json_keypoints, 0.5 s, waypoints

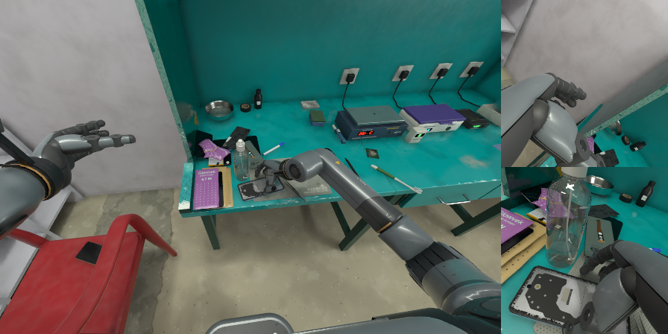R 567 -107 28, -6 36 -93, 100 8 -3, 46, tips 17 4 124, 27 89 125, 6 44 75, -13 40 67. L 478 228 360, 69 -66 -29, -63 -75 21, 96, tips 17 13 122, 29 -106 124, 6 -107 125, -18 -107 121. Camera 128 -9 619, 66 -8 -75, -12 -99 0
{"right": {"points": [574.0, -149.4, 140.4, 533.7, -109.5, 29.5, 599.6, -104.1, 27.3], "thumb": [16.9, 3.6, 123.7], "index": [27.4, 88.9, 125.1], "middle": [5.6, 43.7, 74.8], "ring": [-13.1, 40.4, 66.6]}, "left": {"points": [394.2, 307.2, 394.4, 441.3, 184.4, 372.4, 513.9, 271.5, 347.7], "thumb": [16.8, 12.6, 122.0], "index": [29.1, -105.9, 123.5], "middle": [5.6, -106.9, 124.6], "ring": [-18.0, -107.0, 121.0]}}

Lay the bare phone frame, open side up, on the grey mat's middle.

{"right": {"points": [573.0, -149.5, 126.6, 533.3, -109.1, 15.8, 599.1, -104.5, 13.6], "thumb": [17.0, 4.0, 123.7], "index": [27.5, 88.8, 125.1], "middle": [5.6, 44.1, 75.0], "ring": [-13.6, 40.0, 66.3]}, "left": {"points": [394.0, 307.1, 394.5, 441.1, 184.3, 372.4, 513.6, 271.4, 347.8]}}
